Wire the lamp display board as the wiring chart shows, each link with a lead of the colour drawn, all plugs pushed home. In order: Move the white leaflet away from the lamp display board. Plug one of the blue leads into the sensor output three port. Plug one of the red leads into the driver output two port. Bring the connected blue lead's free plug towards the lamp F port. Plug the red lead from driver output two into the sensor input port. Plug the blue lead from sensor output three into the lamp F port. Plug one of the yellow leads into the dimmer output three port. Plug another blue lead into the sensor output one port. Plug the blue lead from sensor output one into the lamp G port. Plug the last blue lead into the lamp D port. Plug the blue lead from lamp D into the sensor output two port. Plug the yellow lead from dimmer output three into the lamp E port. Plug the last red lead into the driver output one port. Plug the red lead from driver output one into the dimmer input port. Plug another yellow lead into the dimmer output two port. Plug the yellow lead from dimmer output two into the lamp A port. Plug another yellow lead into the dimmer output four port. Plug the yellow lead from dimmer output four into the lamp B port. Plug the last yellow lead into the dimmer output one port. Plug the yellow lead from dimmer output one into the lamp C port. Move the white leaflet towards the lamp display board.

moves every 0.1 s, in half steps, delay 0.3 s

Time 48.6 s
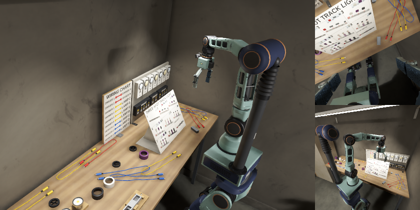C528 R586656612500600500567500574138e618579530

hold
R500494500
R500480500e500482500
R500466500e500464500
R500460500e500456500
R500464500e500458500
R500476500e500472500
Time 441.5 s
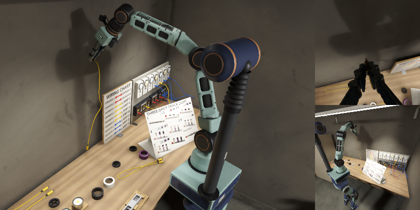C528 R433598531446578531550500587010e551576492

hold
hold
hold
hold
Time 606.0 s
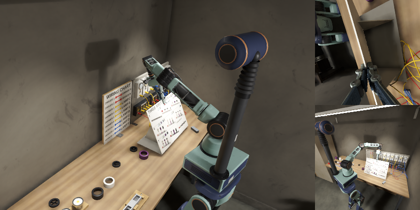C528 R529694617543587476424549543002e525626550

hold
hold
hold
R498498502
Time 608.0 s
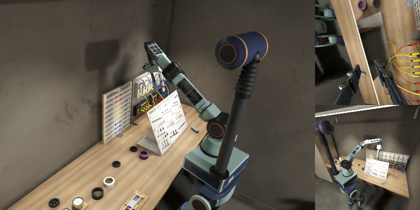C528 R521673621531594482419535546040e532618552

R509500526510536510500
R509500530510542510500
R510500532512546512500
R510498532514548513500
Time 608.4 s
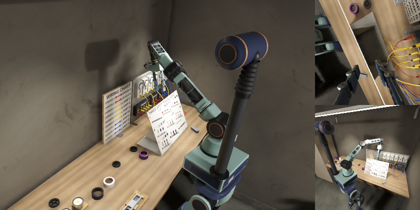C528 R523673625524596482427529561045e534617554

R512498531514548513500e508490501
R512500533512546510500e507494503
R510500534510548510500e509494504
R510498532509548508500
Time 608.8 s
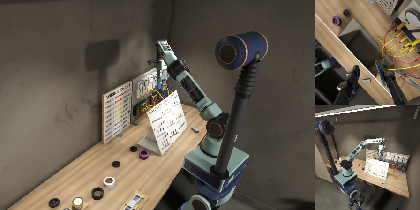C528 R525673631509599486450517585045e538615556

R512498533509548506500
R512500535506548503500
R514500535504550503500
R514500535504550503500
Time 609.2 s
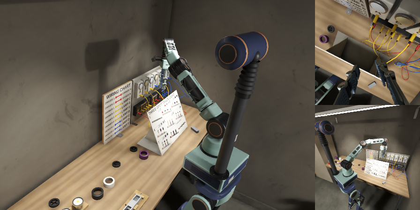C528 R528673639498600492488507599045e541614558

R512498535504550503500
R512498535504550501500
R512500535504550503500
R512500533506550503500e502510509
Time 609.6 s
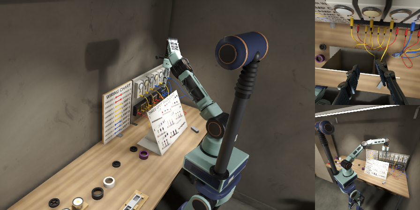C528 R531673647494600497525505597045e544616563

R514498533509548504500e496506499
R512500535511548506500
R512498533513548507500
R512498533515548507500
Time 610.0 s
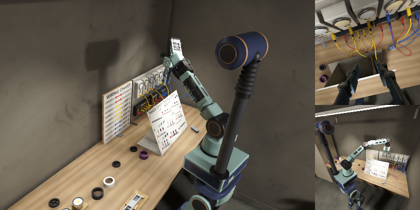C528 R533673654492600504559502581045e546618565

R510498532517546507500
R512500533515546507500
R512498533515546507500e479504484
R512498531515542505500
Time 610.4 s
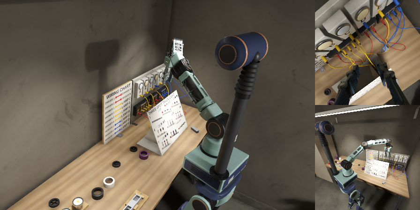C528 R536672662490598518584499554045e543616562

R510500524513534505500
R507500518509526504500
R506500513506520503500
R503500507504510501500
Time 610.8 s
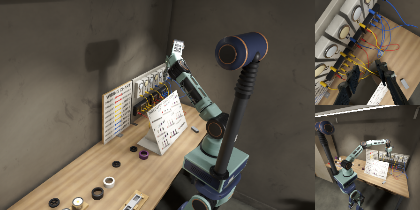C528 R539672668492595530596499526045e540617559

hold
hold
hold
hold
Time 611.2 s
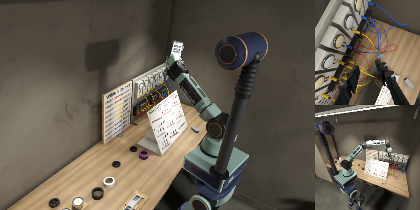C528 R539672670494594534599500517045e539618559

hold
hold
hold
hold
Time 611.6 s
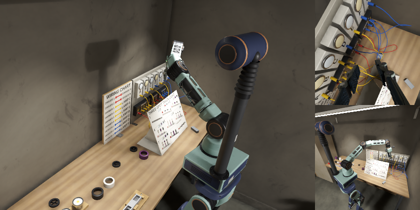C528 R539672670494594534599500517045e538618558

hold
hold
hold
hold
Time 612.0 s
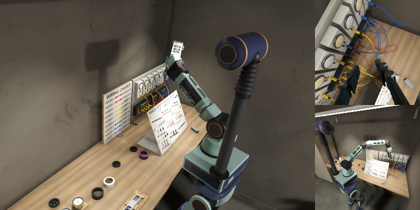C528 R539672670494594534598500517045e538618558

done
